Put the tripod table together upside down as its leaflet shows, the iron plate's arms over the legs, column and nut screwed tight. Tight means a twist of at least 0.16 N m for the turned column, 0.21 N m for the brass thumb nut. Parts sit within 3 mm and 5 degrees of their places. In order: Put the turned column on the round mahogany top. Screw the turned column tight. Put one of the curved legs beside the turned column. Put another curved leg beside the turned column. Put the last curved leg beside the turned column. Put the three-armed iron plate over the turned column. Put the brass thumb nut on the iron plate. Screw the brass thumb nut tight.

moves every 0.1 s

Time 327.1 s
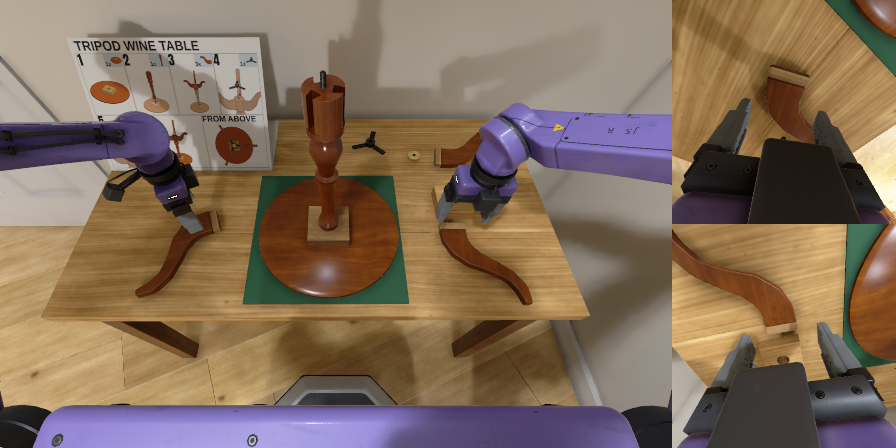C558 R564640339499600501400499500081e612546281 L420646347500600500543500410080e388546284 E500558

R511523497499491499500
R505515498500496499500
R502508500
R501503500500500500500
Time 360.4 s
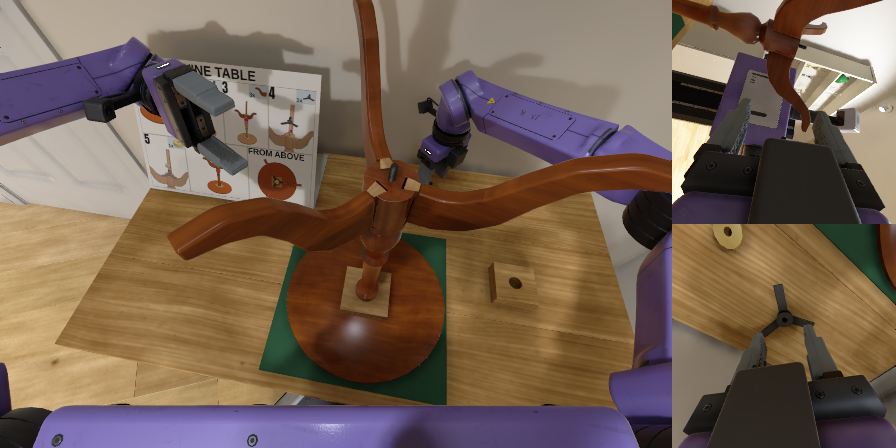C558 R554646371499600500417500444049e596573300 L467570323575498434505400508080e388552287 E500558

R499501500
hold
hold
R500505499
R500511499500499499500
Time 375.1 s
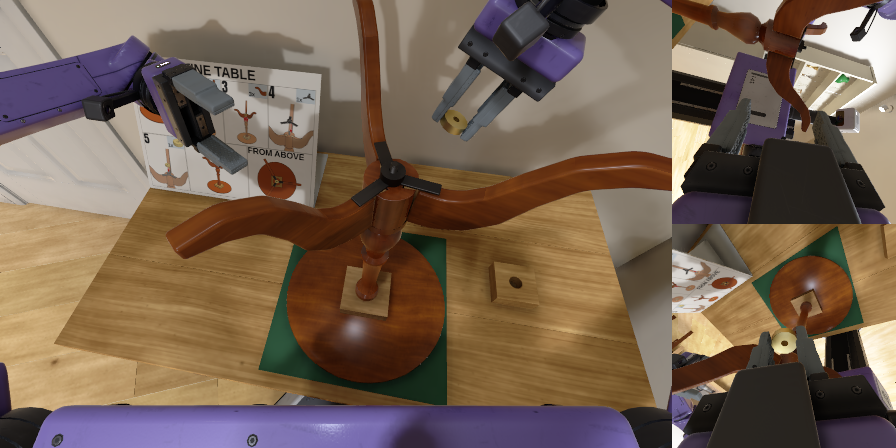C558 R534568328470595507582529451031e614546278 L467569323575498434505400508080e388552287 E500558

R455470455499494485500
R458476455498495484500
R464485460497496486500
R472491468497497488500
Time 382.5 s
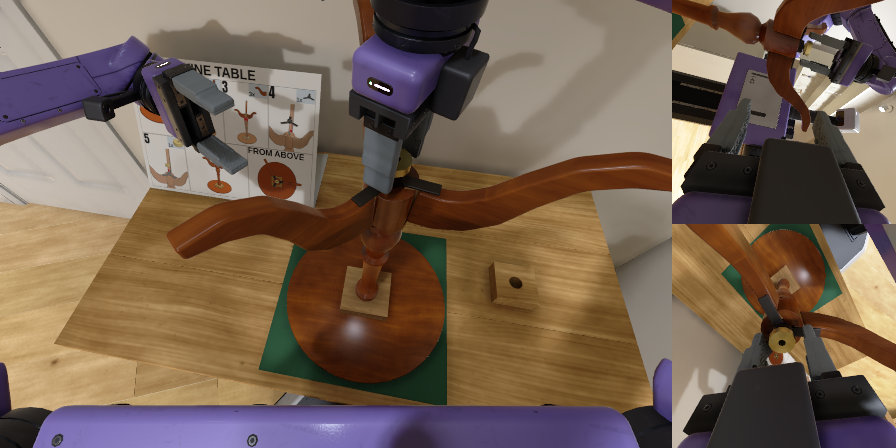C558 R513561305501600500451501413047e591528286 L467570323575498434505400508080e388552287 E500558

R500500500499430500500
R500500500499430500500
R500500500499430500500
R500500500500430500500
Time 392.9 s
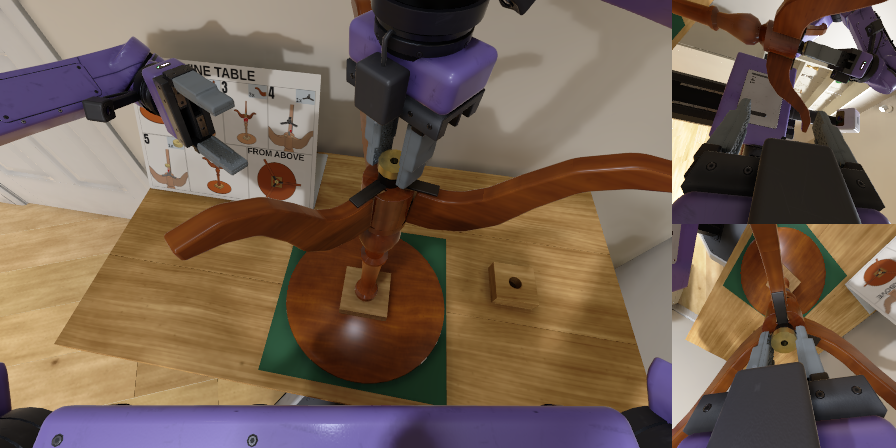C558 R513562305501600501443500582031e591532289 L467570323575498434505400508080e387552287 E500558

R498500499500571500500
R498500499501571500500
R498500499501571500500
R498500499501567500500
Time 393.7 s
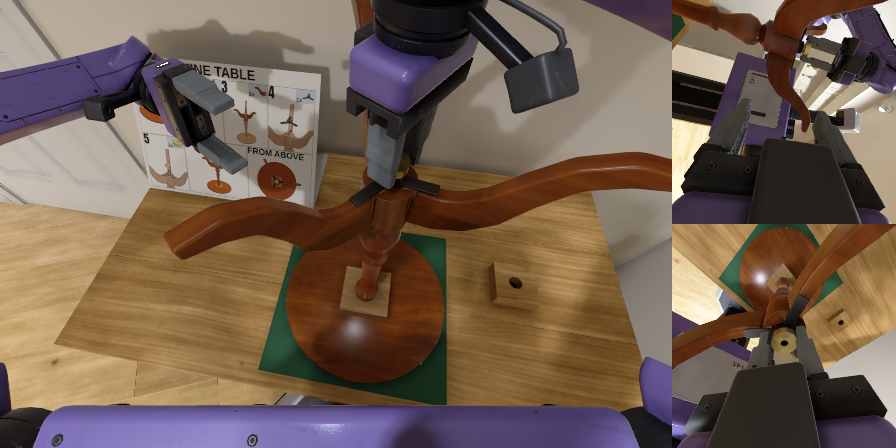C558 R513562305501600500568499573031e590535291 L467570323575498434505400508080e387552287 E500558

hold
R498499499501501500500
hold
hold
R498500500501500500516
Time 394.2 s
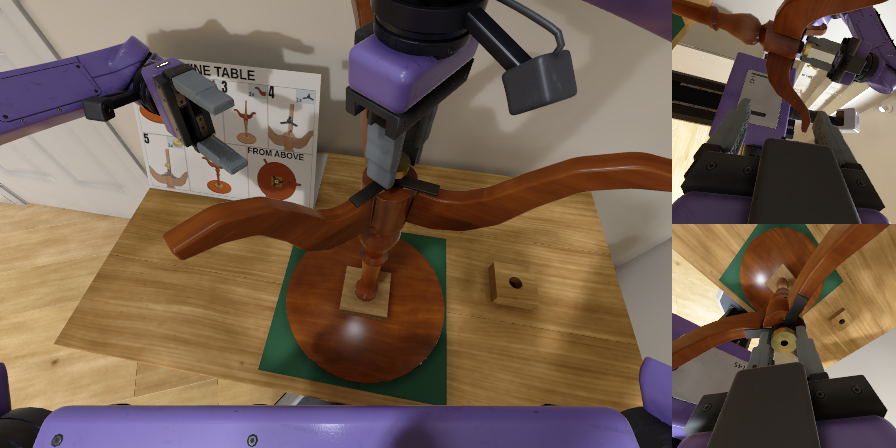C558 R513562305501600500569499572034e590535291 L467570323575498434505400508080e387552287 E500558

hold
hold
hold
R501500500500492500500
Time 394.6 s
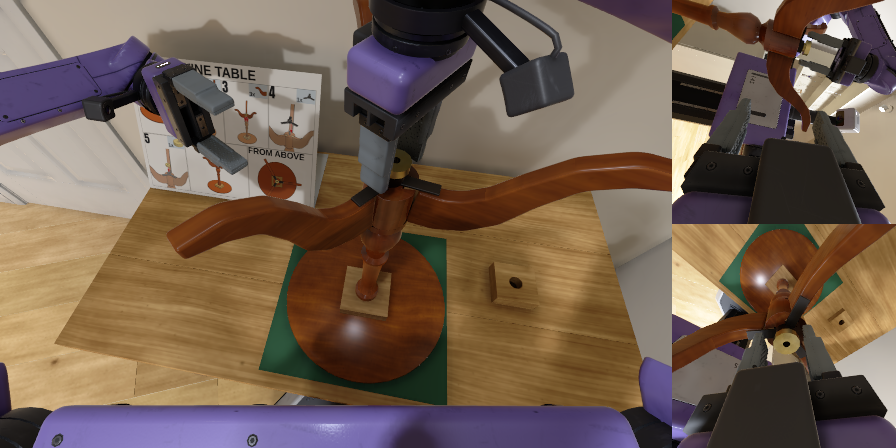C558 R513562305501600501569499572047e591535292 L467570323575498434505400508080e388552287 E500558

R500499499500476500500
R500499499499458500500
R500500500499443500500
R500500501499435500500
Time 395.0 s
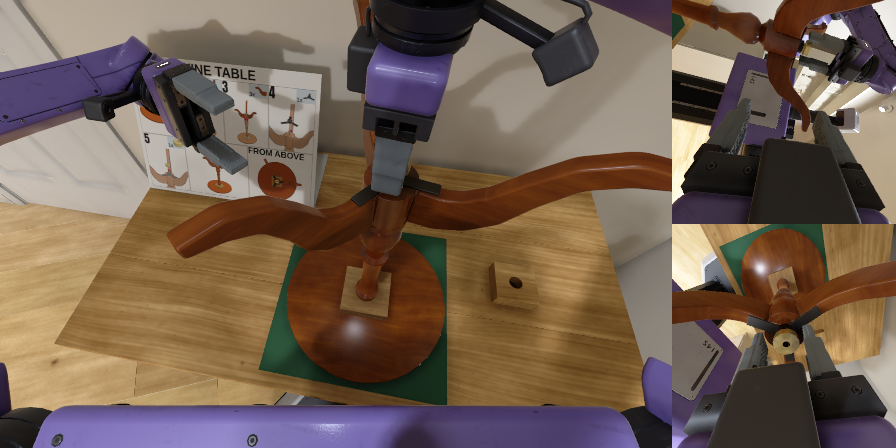C558 R513562305501600500531499595047e591534291 L467570323575498434505400508080e388552287 E500558

R500500500499431500500
R500499500500430500500
R500500499500430500500
R500500500500430500500
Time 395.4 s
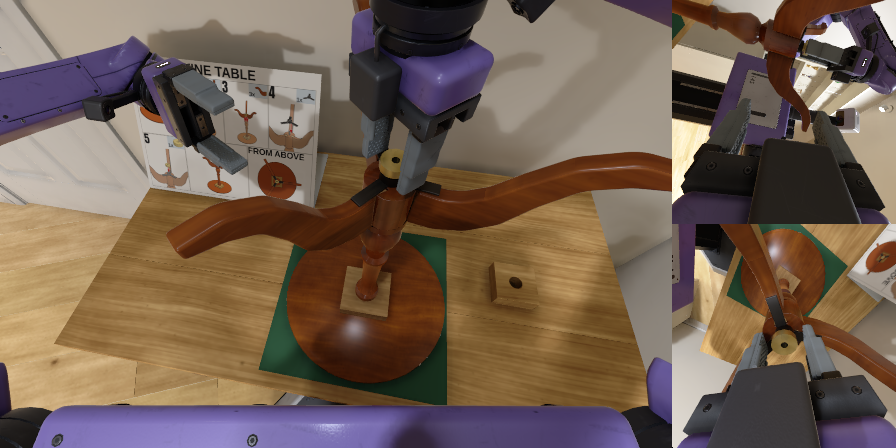C558 R513562305501600500437500578047e591531289 L467570323575498434505400508080e388552287 E500558

R501500500499430500500
R501500500499430500500
R500500500500430500500
R500500500500430500500
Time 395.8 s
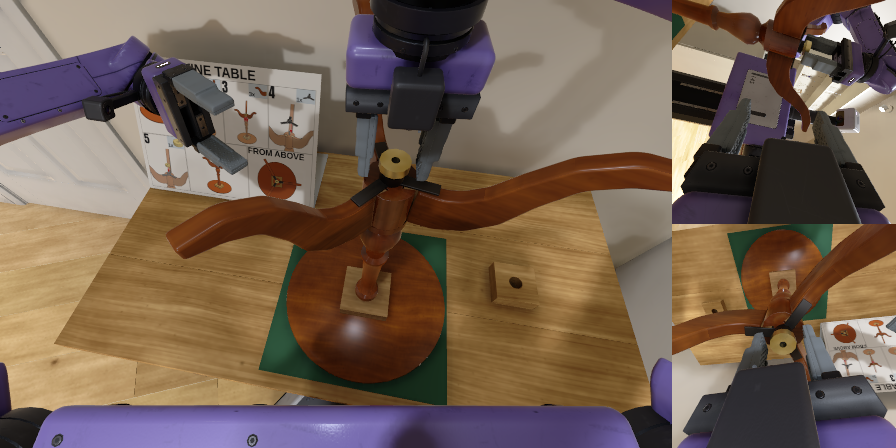C558 R513562305501600500400501499047e591530287 L467570323575498434505400508080e388552287 E500558

R500499500500430500500
R500499500499430500500e500500500
R500500500499430500500
R500500500499430500500
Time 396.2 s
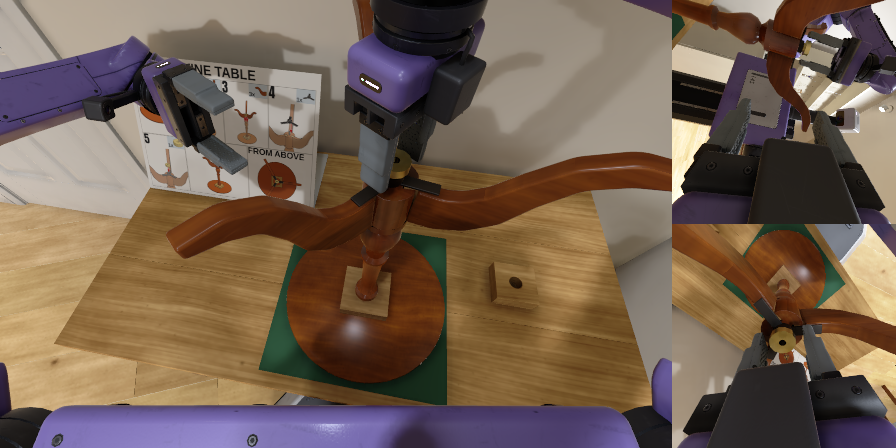C558 R513562305501600500438501422047e591529287 L467570323575498434505400508080e388552287 E500558

R500500500500430500500
R500500500500430500500
R500500500500430500500
R500500500499430499500
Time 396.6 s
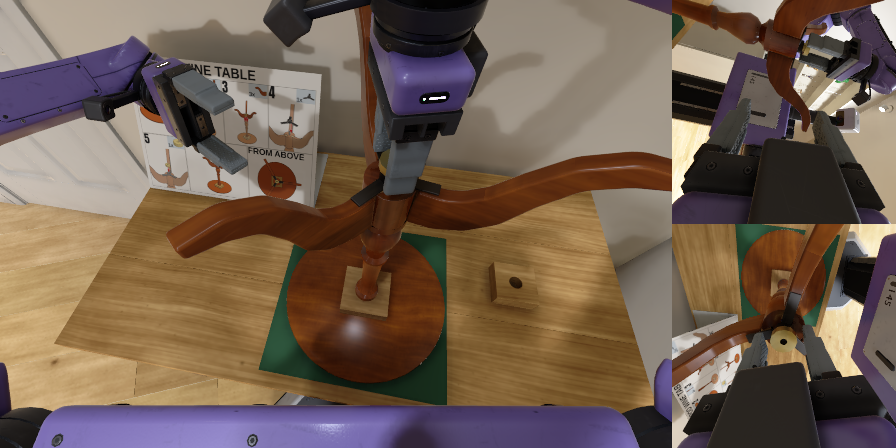C558 R513562305501600501511501401047e592528286 L467570323575498434505400508080e388552287 E500558

R500500500499430499500
R500500499499430500500
R500500499499430500500
R501499500499434500500
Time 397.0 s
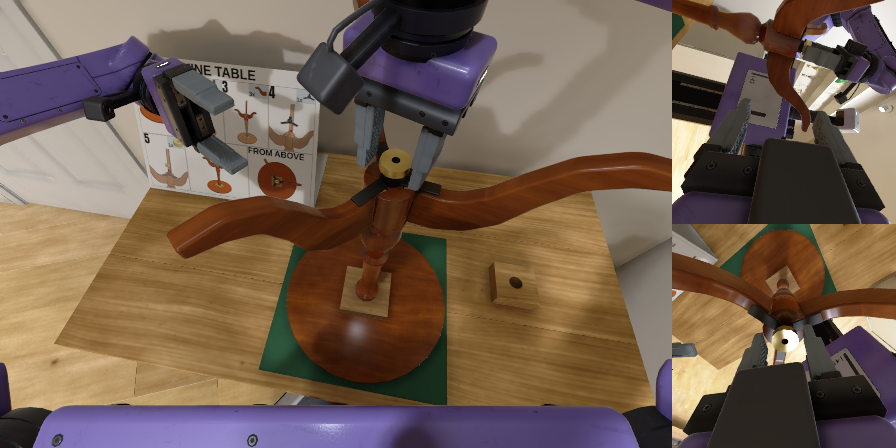C558 R513562305501600500590499456047e592527285 L467570323575498434505400508080e388552287 E500558

R500499500499443500500
R500500500500459500500
R500500500500478500500
R500500500500492500460
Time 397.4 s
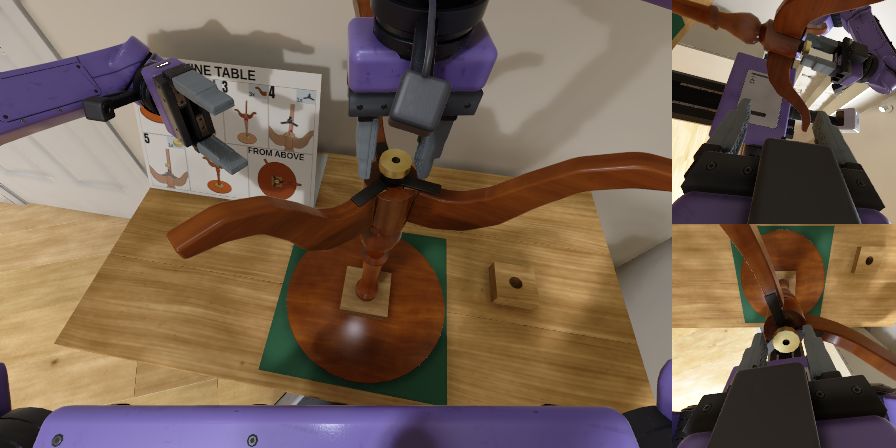C558 R513562305501600501600499501047e592527284 L467570323575498434505400508080e388552287 E500558

R500500500500499500460
R500500500500500500469
hold
R498500500500509499500
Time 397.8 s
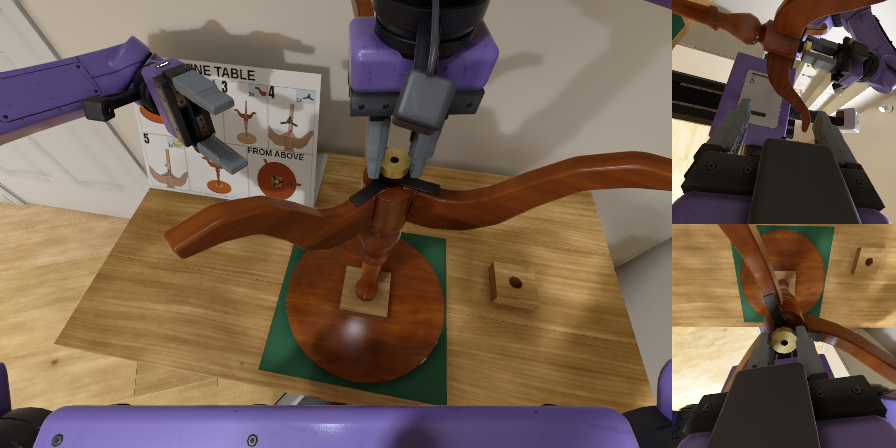C558 R513562305501600500600499501031e592527284 L467570323575498434505400508080e388552287 E500558

R499500500500524500500
R499500500500543500500e499502503
R499500500501557500500
R499500500501566500500
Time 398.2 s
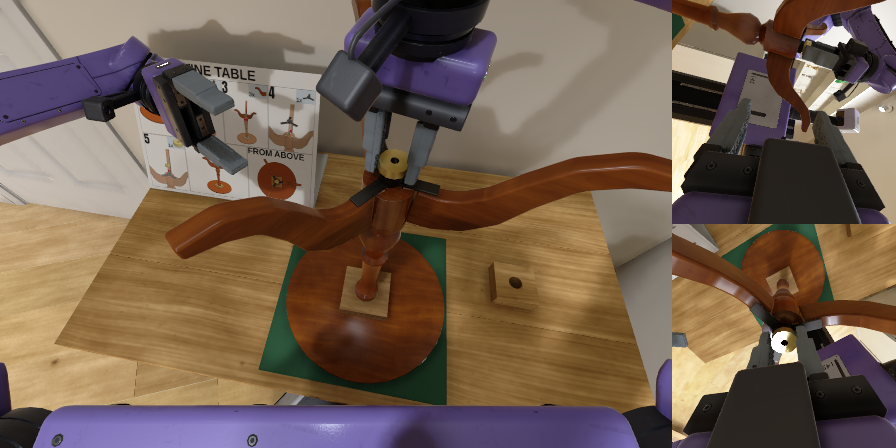C558 R513562305501600500591499458031e592528285 L467570323575498434505400508080e388552287 E500558

R499500500501570500500
R499500499501570500500
R499500499501570500500
R499500499501570500500e499504504
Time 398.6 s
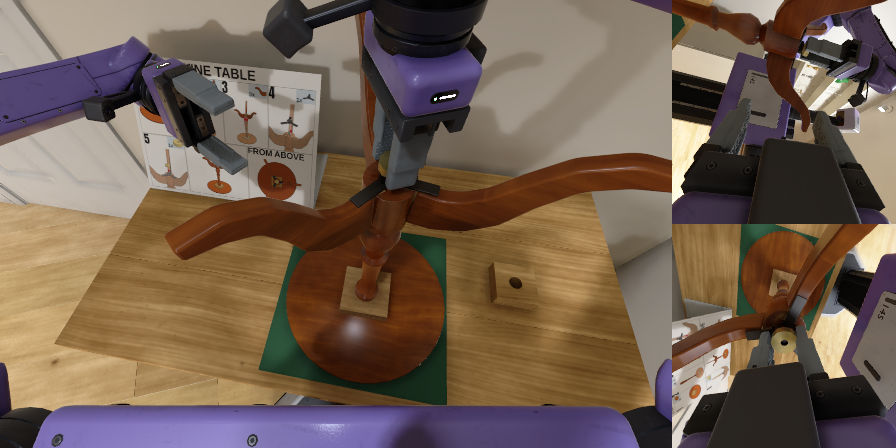C558 R513562305501600500514500401031e591528285 L467570323575498434505400508080e388552287 E500558

R499500499501570500500
R499500499501570500500
R499500499501570500500
R499500499502570500500
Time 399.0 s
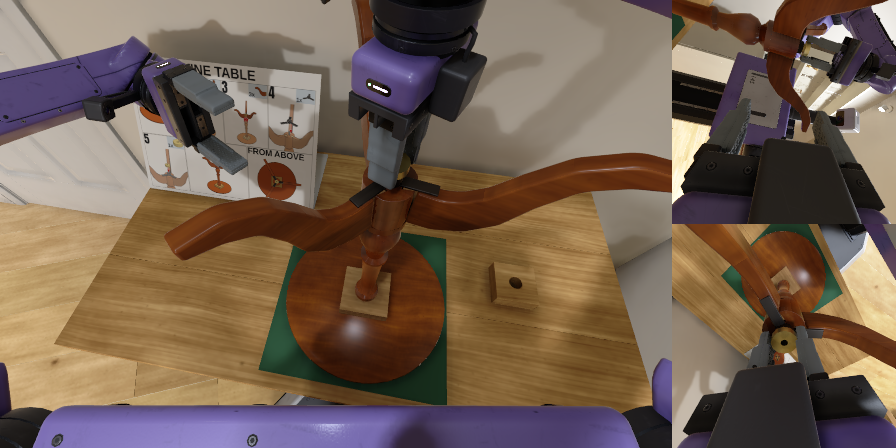C558 R513562305501600499440500420031e591529286 L467570323575498434505400508080e388552287 E500558

R499500499502570500500
R499500499502570500500
R499500498501570500500
R499500498501570500500e499505504
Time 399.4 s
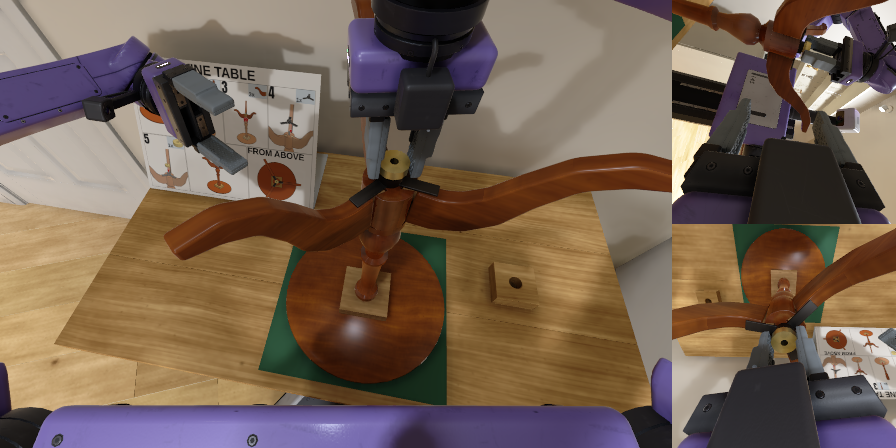C558 R513562305501600500400501508031e591530287 L467570323575498434505400508080e387552287 E500558

R499500498501570500500
R498500498500570500500
R498500498500570500500
R498500498500570500500
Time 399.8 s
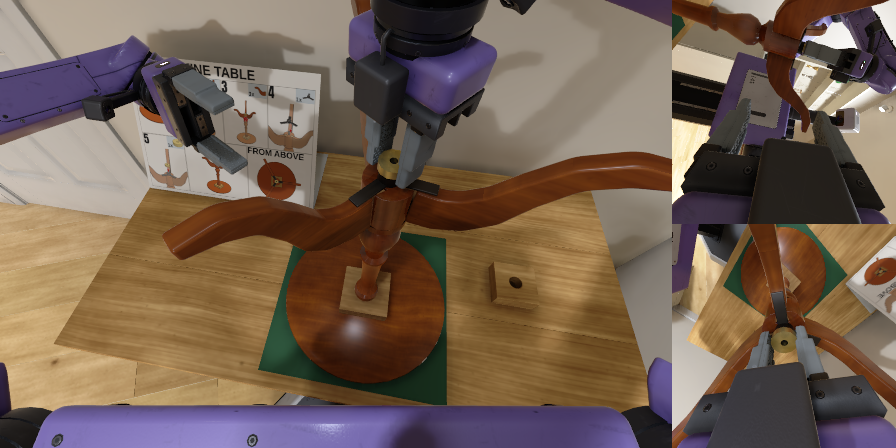C558 R513562305501600500435500576031e591531288 L467569323575498434505400508080e387552287 E500558

R498500499501570500500
R498500499501570500500
R498500499501570501500
R498500499501566501500e499509507
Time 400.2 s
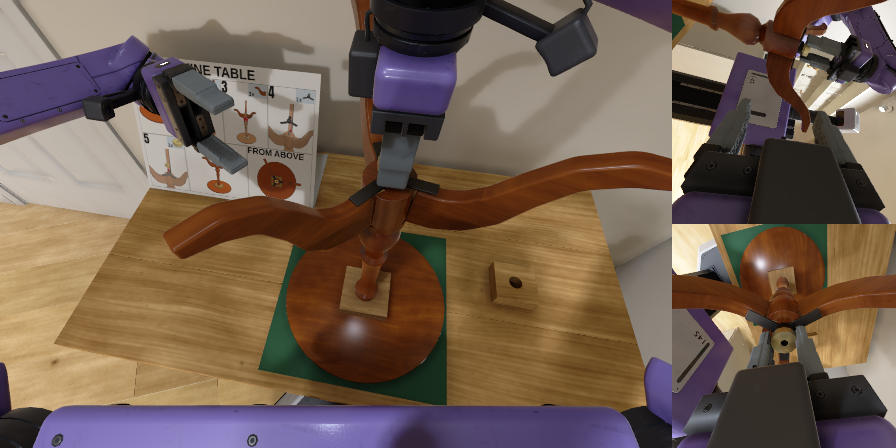C558 R513562305501600500529500596031e591533290 L467569323575498434505400508080e387552287 E500558

R498500499501557501500
R498500499501541500500
R498500499501522500500
hold
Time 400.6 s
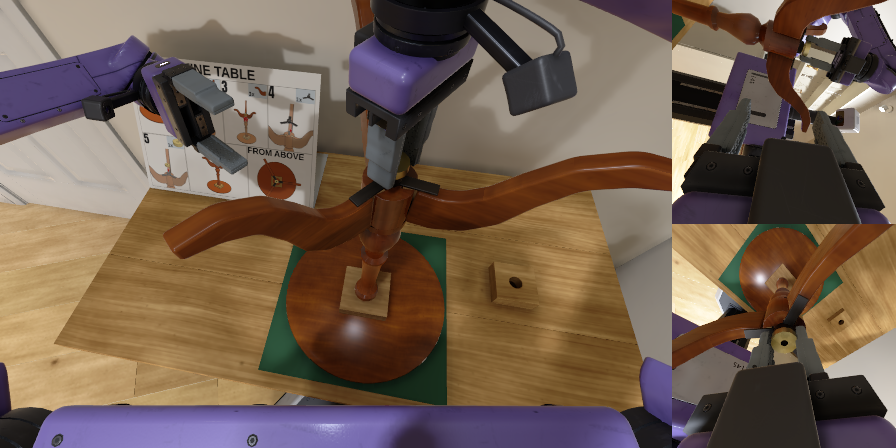C558 R513562305501600500569499573031e590535291 L467569323575498434505400508080e387552287 E500558

hold
hold
R498500499500500500516
hold
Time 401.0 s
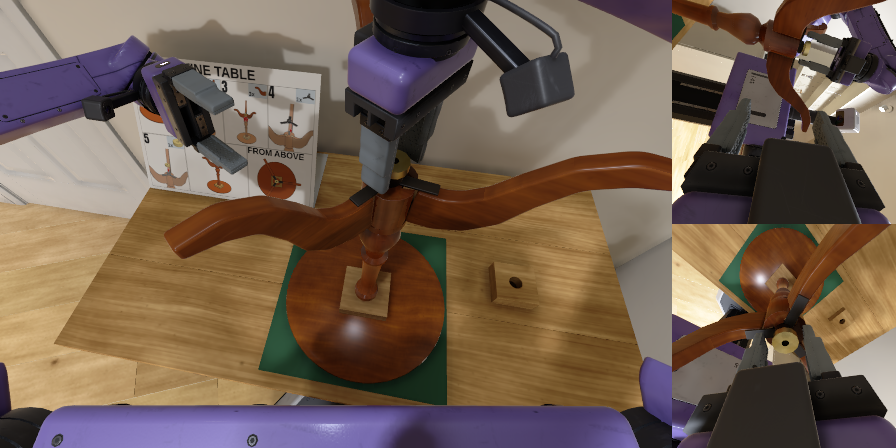C558 R513562305501600500570499571047e591535291 L467569323575498434505400508080e388552287 E500558

hold
hold
R501500500501497500500
R500500500500483500500
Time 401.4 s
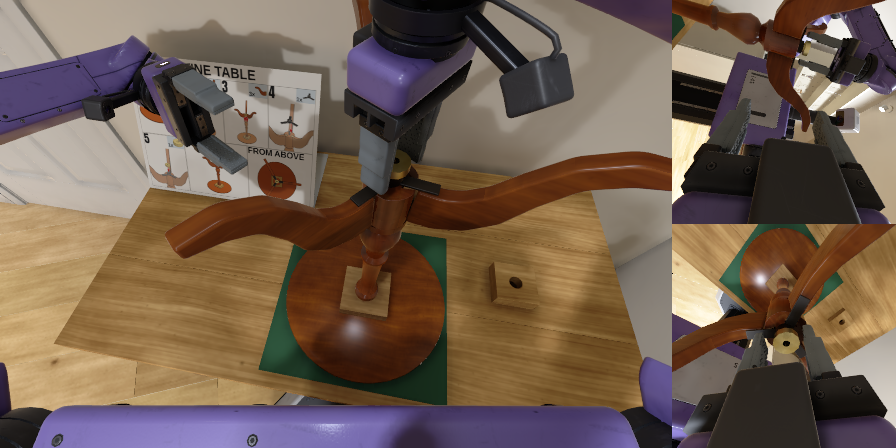C558 R513562305501600500568499573047e590535291 L467569323575498434505400508080e388552287 E500558

R500499500500467500500
R500499500499449500500
R500500500499438500500
R500500500499432500500
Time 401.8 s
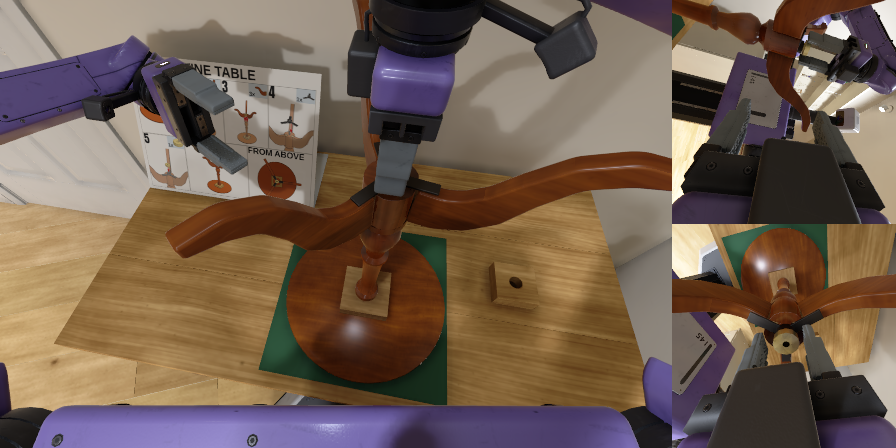C558 R513562305501600500510500600047e591533290 L467569323575498434505400508080e388552287 E500558

R500500500500430500500
R500500500500430500500
R500500500500430500500
R500500500499430500500
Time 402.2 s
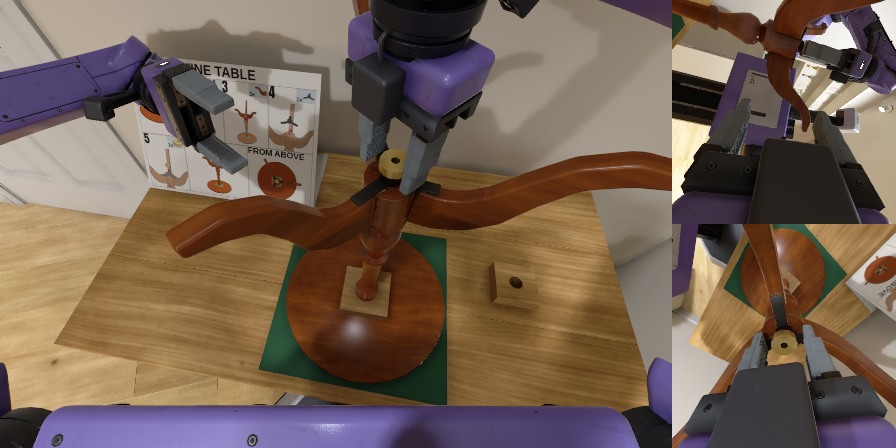C558 R513562305501600501437500577047e591531288 L467569323575498434505400508080e388552287 E500558

R501499500499430500500
R500499500499430500500
R500500500500430500500
R500500500500430500500
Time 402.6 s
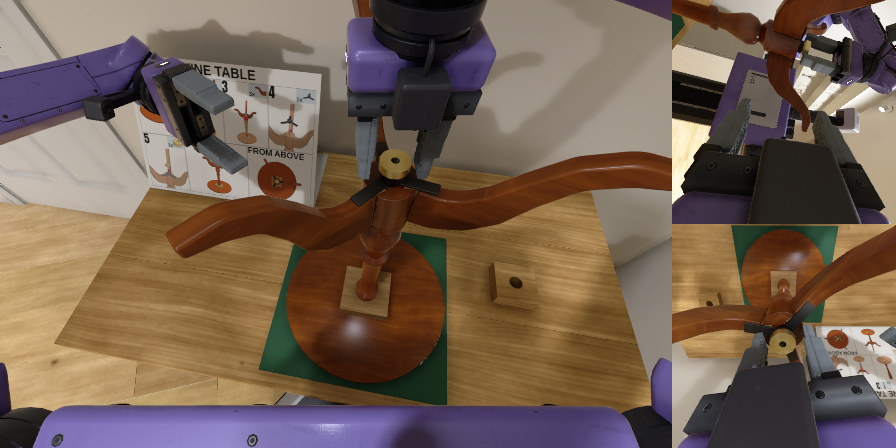C558 R513562305501600500400501499047e591530287 L467569323575498434505400508080e388552287 E500558

R500500500500430500500
R500500500499430500500
R500500500499430500500
R501500500499430500500e500500500
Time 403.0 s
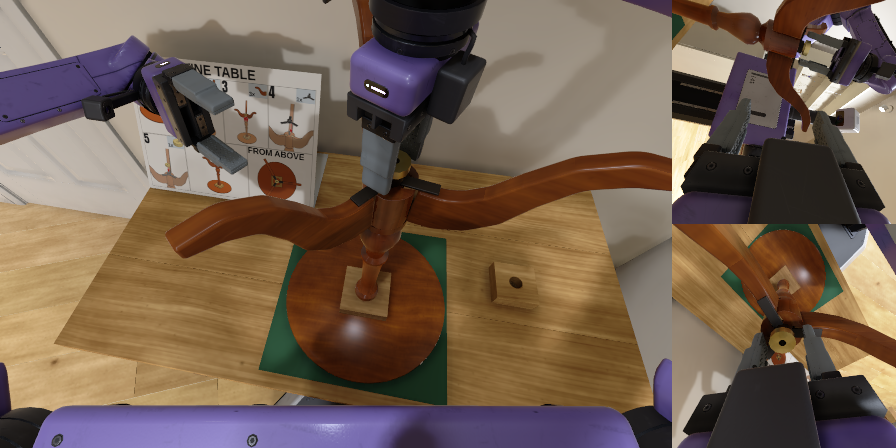C558 R513562305501600500447501415047e591528286 L467569323575498434505400508080e388552287 E500558

R500500500500430500500
R500500500500430500500
R500499500500430500500
R500499500499430499500
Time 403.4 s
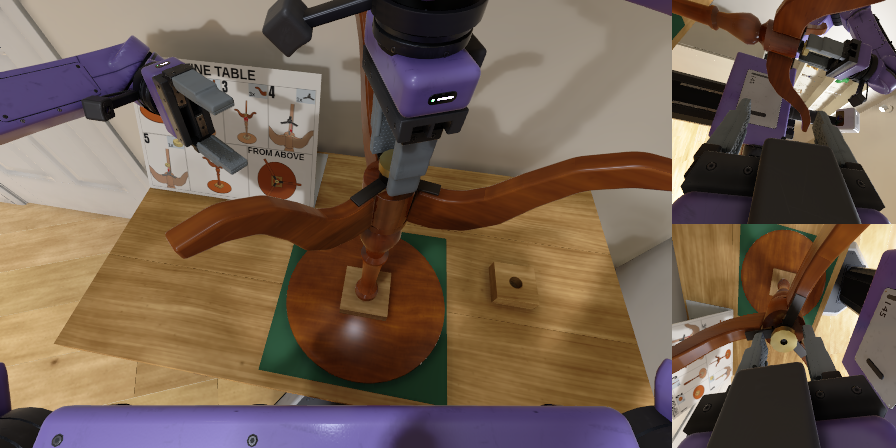C558 R513562305501600501533500406047e592528286 L467569323575498434505400508080e388552287 E500558

R500500500499430499500
R500500500499430500500
R500500500499431500500
R501500500499439500500
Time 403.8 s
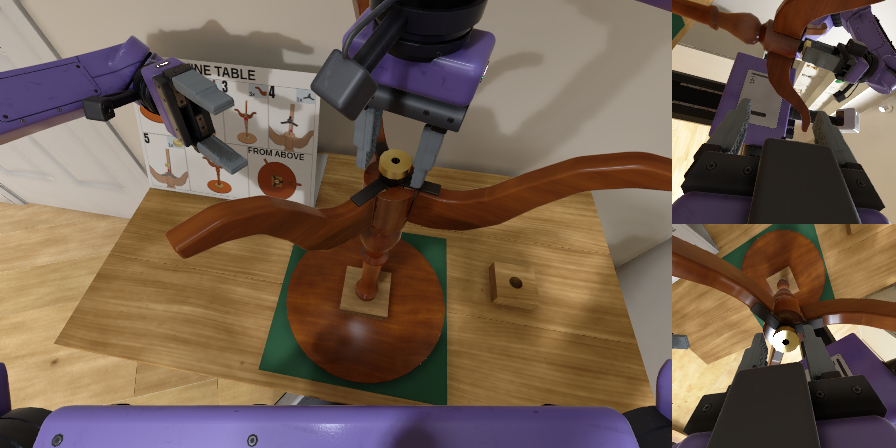C558 R513562305501600500594499465047e592527285 L467569323575498434505400508080e388552287 E500558

R500500499500450500500
R500500499500469500500
R500500500500485500460
R500500500500496500460
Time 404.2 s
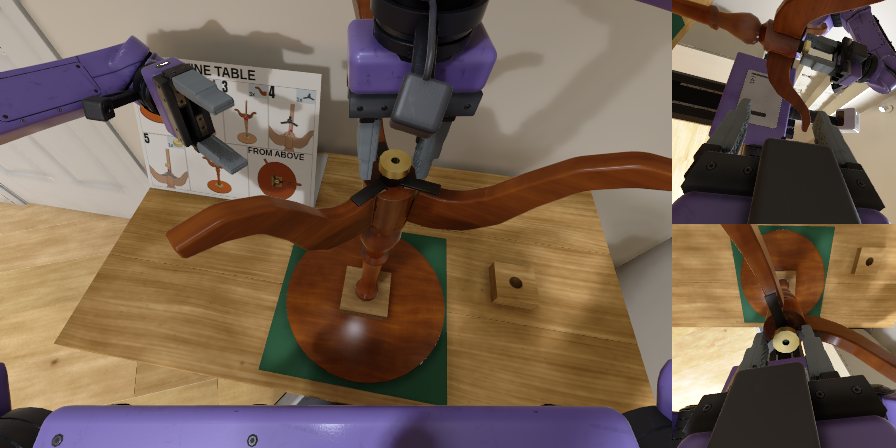C558 R513562305501600501600499502045e592527285 L467569323575498434505400508080e388552287 E500558

R500500500500500500460
R499500500500501500490
R498499500500503499490
R499499500500513500490
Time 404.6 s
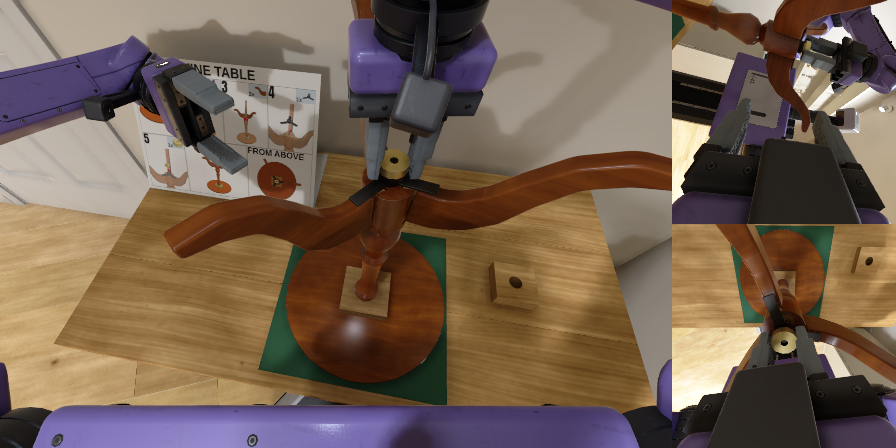C558 R513562305501600500600499500031e592527284 L467569323575498434505400508080e387552287 E500558

R499499500500528500500
R499499500500546500500e499503503
R499499500501560500500
R499499500501567500500
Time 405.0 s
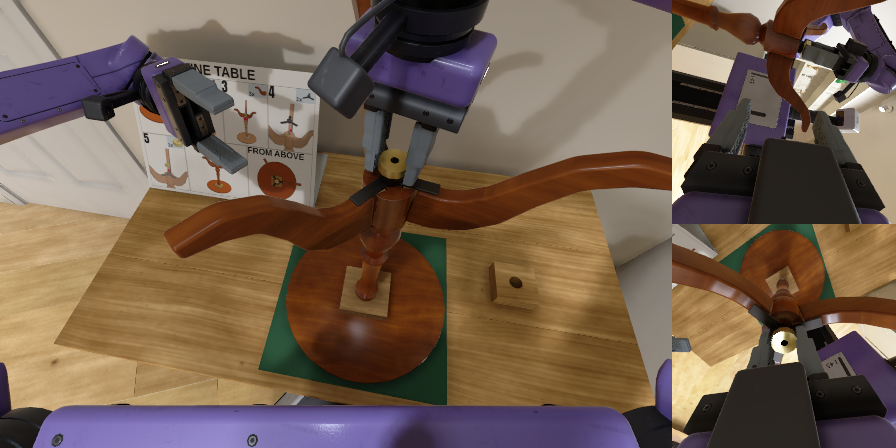C558 R513562305501600500588499453031e592528285 L467569323575498434505400508080e388552287 E500558

R499499500501570500500
R499499500501570500500
R499499499501570500500
R499500499501570500500
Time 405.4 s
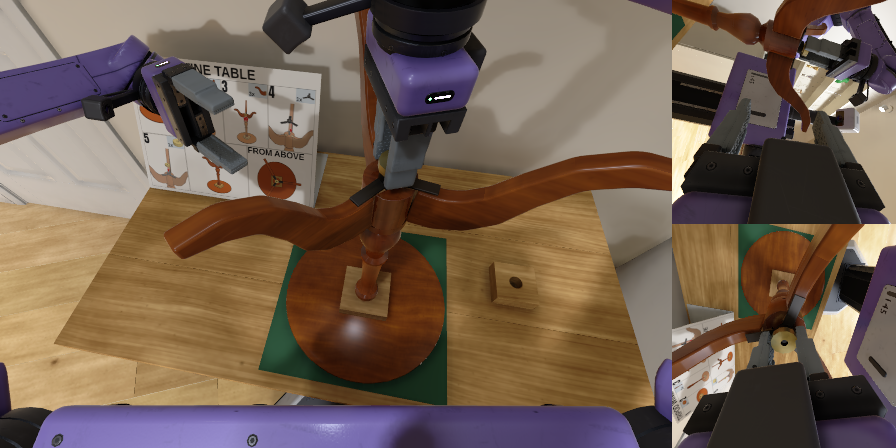C558 R513562305501600500519500402031e591528285 L467569323575498434505400508080e388552287 E500558

R499500499501570500500
R499500499501570500500e501504504
R499499499502570500500
R499499499502570500500
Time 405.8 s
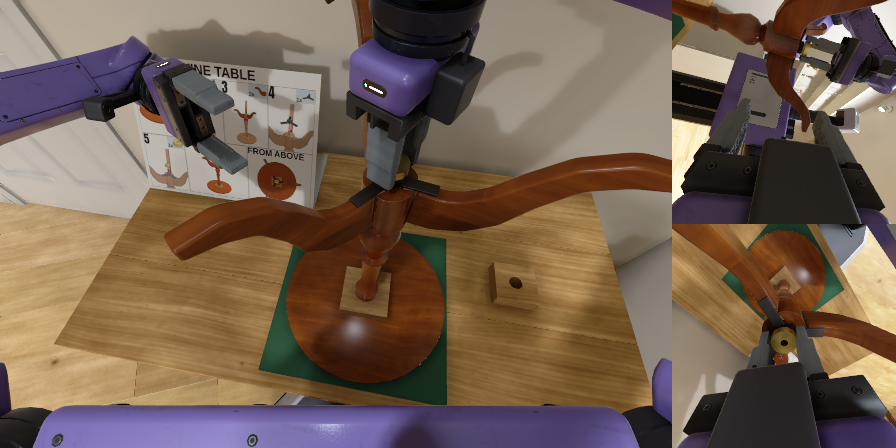C558 R513563305501600500427501431031e591529286 L467570323575498434505400508080e387552287 E500558

R499499499502570500500
R499499498501570500500
R499500498501571500500
R499500498501571500500
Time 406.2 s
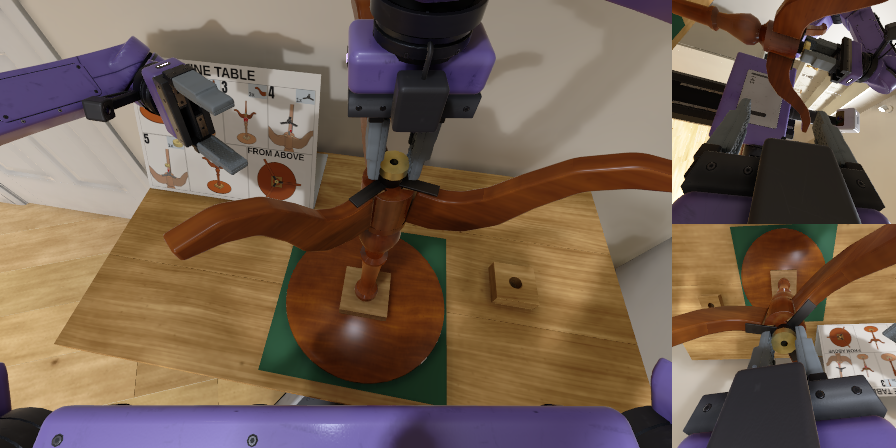C558 R513563305501600500401501514029e591530287 L467570323575498434505400508080e387552287 E500558

R499500499501569500490e499506505
R499500499501565500490
R499500499500561500490
R498500499501554500500
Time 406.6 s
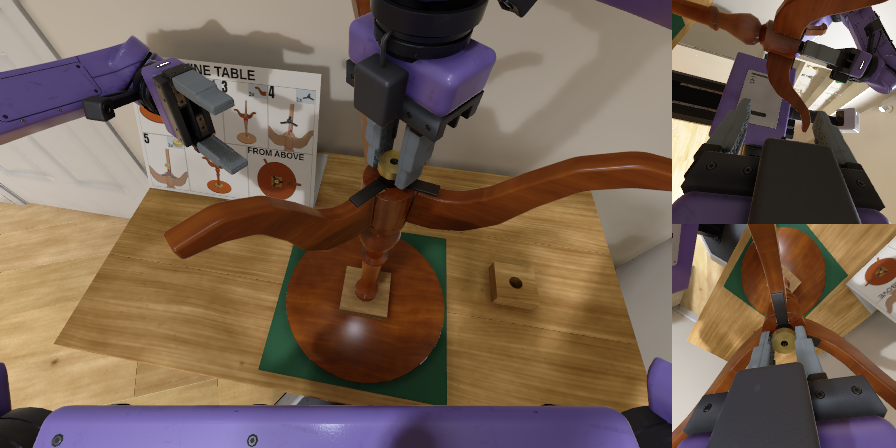C558 R513563305501600500435501576029e591532288 L467570323575498434505400508080e387552287 E500558

R498500499501548500500
R498500499501539500500
R499500500501531500500
R499500500500519500500
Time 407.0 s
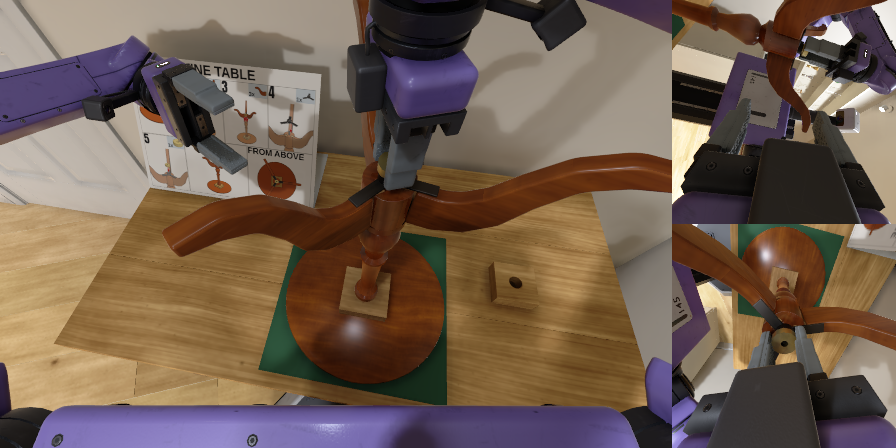C558 R513563305501600500483500599029e591532289 L467569323575498434505400508080e388552287 E500558

hold
hold
hold
R499500500500503501523
hold
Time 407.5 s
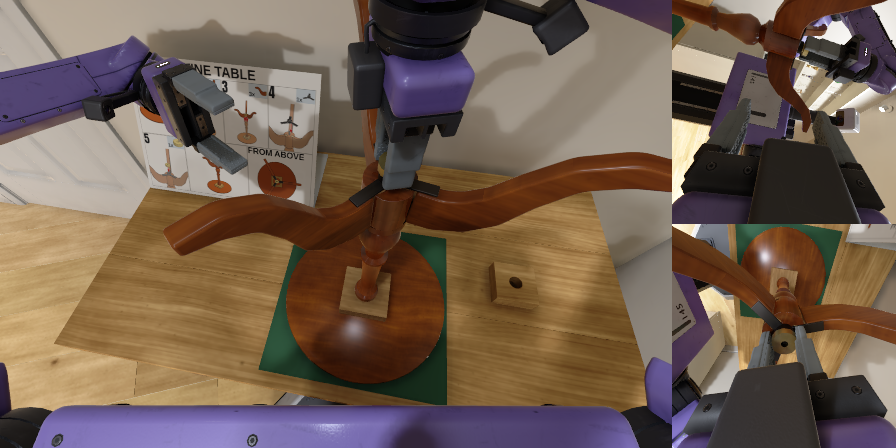C558 R513563305501600500486500599029e591532289 L467569323575498434505400508080e388552287 E500558

hold
R500500500500501500500
R501497500
R501493500
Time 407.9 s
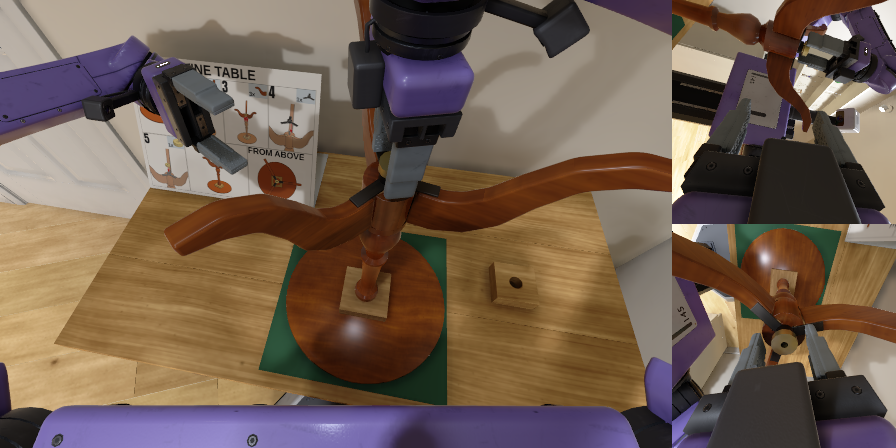C558 R513562305501600500488500599052e591533289 L467569323575498434505400508080e388552287 E500558

R500487500
R499481499500500501500
R503480502501500505500
R509482508502499512500
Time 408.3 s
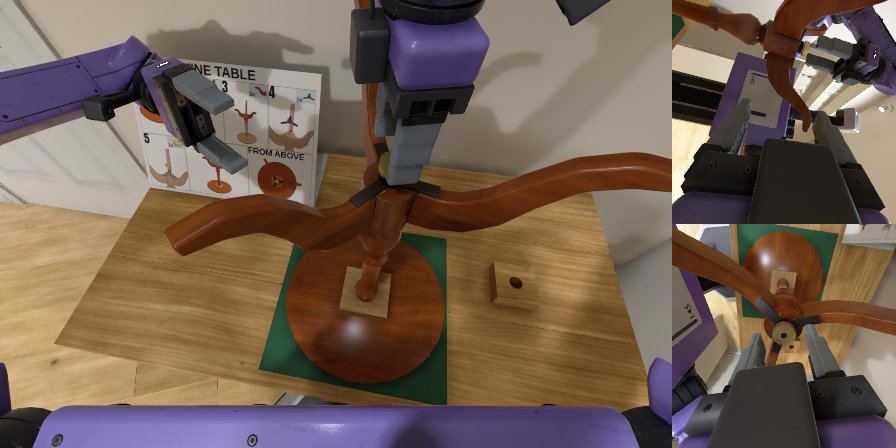C558 R513556305499600501489499599052e591530288 L467569323575498434505400508080e388552287 E500558

R520490517503499520500
R533497526504499527500
R544505531506500530500
R551511533508501529500
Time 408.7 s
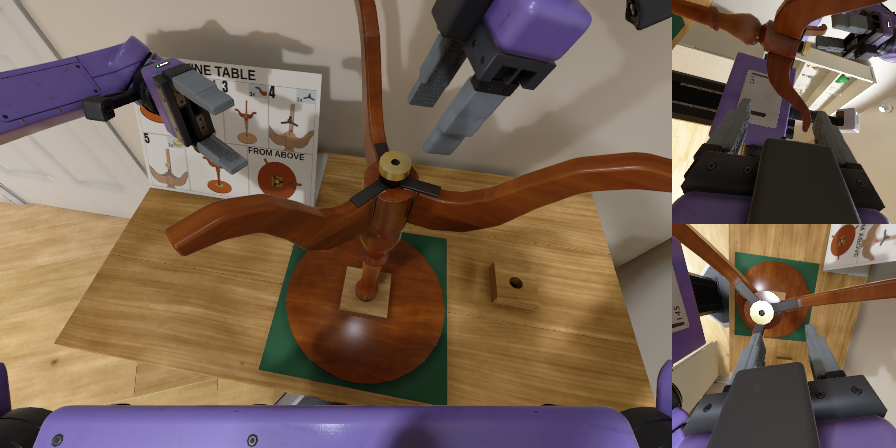C558 R523554313469595505489491599052e608544283 L467570323575498434505400508080e388552287 E500558

R555517533511503523500
R558521532513505515500
R561525531517507505500
R563528529520508496500
